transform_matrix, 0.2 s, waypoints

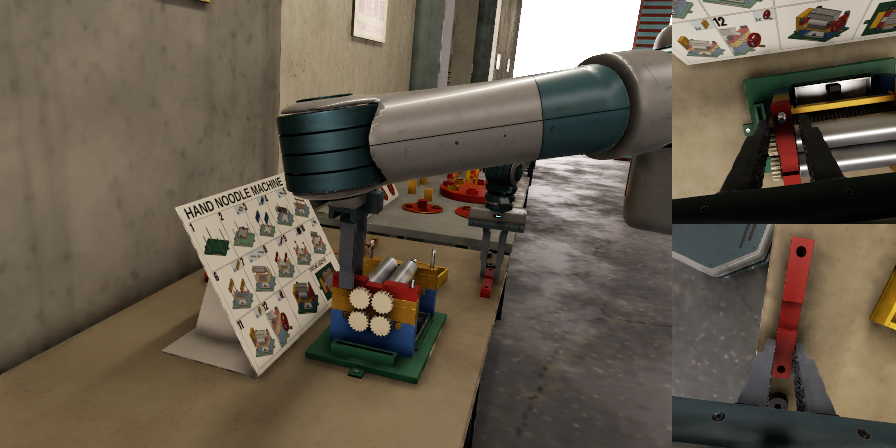R 433 -241 20, 0 0 -100, 96 29 0, 22. L 503 275 138, 0 0 -100, 26 -97 0, 36. Base. Camera 8 1020 483, 56 -78 -27, -80 -59 5
right matrix: -0.293 0.956 0.002 0.433 0.956 0.293 -0.004 -0.241 -0.004 0.001 -1.000 0.020; gripper: 0.022
left matrix: 0.965 0.262 -0.001 0.503 0.262 -0.965 0.002 0.275 0.000 -0.003 -1.000 0.138; gripper: 0.036
base: 0.000 0.000 0.000

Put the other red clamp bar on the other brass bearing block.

right gripper: 0.000
left matrix: 0.965 0.262 -0.004 0.502 0.262 -0.965 0.003 0.275 -0.003 -0.004 -1.000 0.138
